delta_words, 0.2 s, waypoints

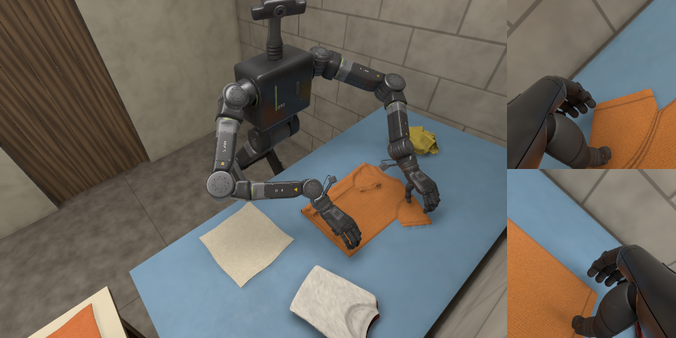R 247 872 537, 18 97 -18, 69 -26 -68, 58, tips 15 10 124, 21 83 125, 4 83 125, -12 84 121, -28 86 109. L 543 872 658, 11 97 -23, -42 25 87, 58, tips 15 -10 124, 21 -83 126, 4 -83 125, -13 -83 122, -28 -86 109. Base. Camera 1712, -6 69 72, 100 9 0

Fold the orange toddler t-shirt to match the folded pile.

R up 1 tipaway 0 close 1t500500500i500500500m500500500l500500500 L left 1 up 1 tipaway 0 close 1t500500500m501500500r500500500l500500500 B526496500
